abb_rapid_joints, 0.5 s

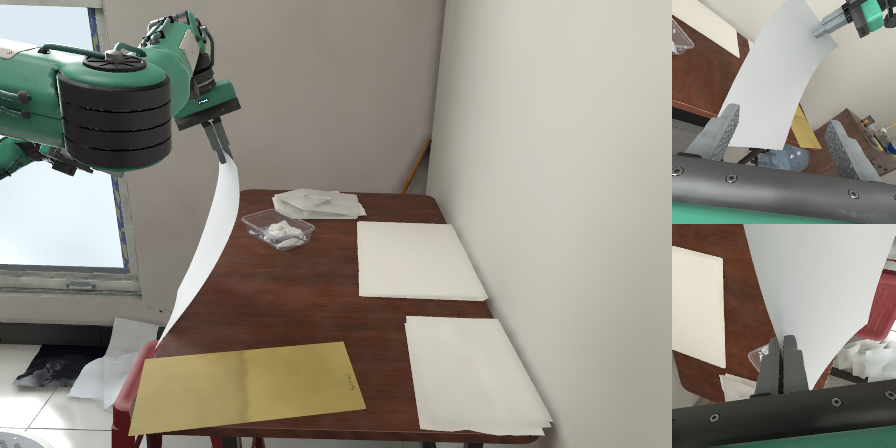R joints 75 60 -72 115 67 -93 -12, 576 -328 283, 29 -13 -95, -86 41 -31, 2. L joints 0 7 -17 119 -109 58 -20, 478 -20 210, 33 -94 -11, -76 -33 56, 83. Torso joints 676. Camera 66 -1112 543, 66 64 -39, 71 -71 3
T_ROB_R: MoveAbsJ [74.9,59.7,-72.0,115.4,67.1,-93.5,-12.0], vmax, fine, tool0;
T_ROB_R: g_MoveTo 1.6;
T_ROB_L: MoveAbsJ [-0.1,7.4,-17.3,118.8,-108.9,58.3,-19.7], vmax, fine, tool0;
T_ROB_L: g_MoveTo 83.5;
Set_torso [676.2];

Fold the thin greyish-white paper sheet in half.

T_ROB_R: MoveAbsJ [63.4,58.7,-79.9,113.9,28.5,-78.4,-2.4], vmax, fine, tool0;
T_ROB_R: g_MoveTo 0.0;
T_ROB_L: MoveAbsJ [-7.2,2.2,-16.9,111.3,-103.8,56.3,-12.1], vmax, fine, tool0;
T_ROB_L: g_MoveTo 73.6;
